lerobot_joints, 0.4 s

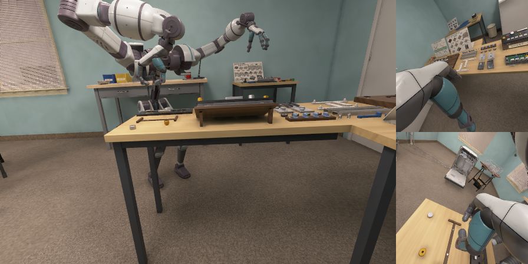R joints 157 43 -123 103 -67 112 6, 661 -301 927, 0 0 -100, -70 -71 0, 12, tips 24 35 133, 26 81 135, 8 55 93. L joints 87 114 -28 115 107 -68 13, 520 572 1119, 0 -1 -100, -100 0 0, 119, tips 22 14 152, 30 -130 154, 6 -130 154. Torso joints 268. Base. Camera 1460 -596 969, -79 52 -31, 56 83 -5
{"right_j1.pos": 157.4, "right_j2.pos": 43.1, "right_j3.pos": -122.6, "right_j4.pos": 102.9, "right_j5.pos": -66.9, "right_j6.pos": 112.3, "right_j7.pos": 5.5, "right_grip.pos": 10, "right_thumb_x.pos": 23.8, "right_thumb_y.pos": 35.5, "right_thumb_z.pos": 132.9, "right_index_x.pos": 25.8, "right_index_y.pos": 81.1, "right_index_z.pos": 135.2, "right_middle_x.pos": 8.3, "right_middle_y.pos": 54.5, "right_middle_z.pos": 92.7, "left_j1.pos": 86.7, "left_j2.pos": 114.2, "left_j3.pos": -28.2, "left_j4.pos": 114.9, "left_j5.pos": 107.1, "left_j6.pos": -68.2, "left_j7.pos": 13.1, "left_grip.pos": 100, "left_thumb_x.pos": 21.5, "left_thumb_y.pos": 13.6, "left_thumb_z.pos": 151.9, "left_index_x.pos": 29.9, "left_index_y.pos": -129.6, "left_index_z.pos": 153.6, "left_middle_x.pos": 5.8, "left_middle_y.pos": -130.1, "left_middle_z.pos": 154.5, "t1.pos": 268.2, "forward.pos": 0.0, "left.pos": 0.0, "turn_left.pos": 0.0}

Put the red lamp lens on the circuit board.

{"right_j1.pos": 157.4, "right_j2.pos": 43.0, "right_j3.pos": -122.6, "right_j4.pos": 102.8, "right_j5.pos": -66.9, "right_j6.pos": 112.3, "right_j7.pos": 5.5, "right_grip.pos": 10, "right_thumb_x.pos": 24.2, "right_thumb_y.pos": 34.8, "right_thumb_z.pos": 132.9, "right_index_x.pos": 25.8, "right_index_y.pos": 80.8, "right_index_z.pos": 134.8, "right_middle_x.pos": 8.0, "right_middle_y.pos": 54.6, "right_middle_z.pos": 92.5, "left_j1.pos": 86.5, "left_j2.pos": 114.1, "left_j3.pos": -28.0, "left_j4.pos": 114.9, "left_j5.pos": 107.0, "left_j6.pos": -68.3, "left_j7.pos": 13.1, "left_grip.pos": 100, "left_thumb_x.pos": 21.5, "left_thumb_y.pos": 13.6, "left_thumb_z.pos": 151.9, "left_index_x.pos": 29.9, "left_index_y.pos": -129.6, "left_index_z.pos": 153.6, "left_middle_x.pos": 5.8, "left_middle_y.pos": -130.1, "left_middle_z.pos": 154.5, "t1.pos": 268.2, "forward.pos": -0.3, "left.pos": -66.6, "turn_left.pos": 4.6}
